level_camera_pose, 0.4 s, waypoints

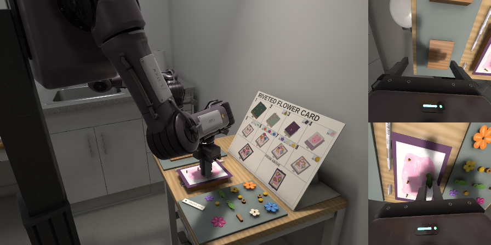R 48 519 784, 0 100 0, 60 0 -80, 15. L -57 479 1033, 0 100 0, 33 0 -94, 110. Base. Camera 567, -2 37 93, 100 6 0
R512630446500600500560500420015 L486620508500600500533500406110 B500500500

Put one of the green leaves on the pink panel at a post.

R512631446501600500559500420011
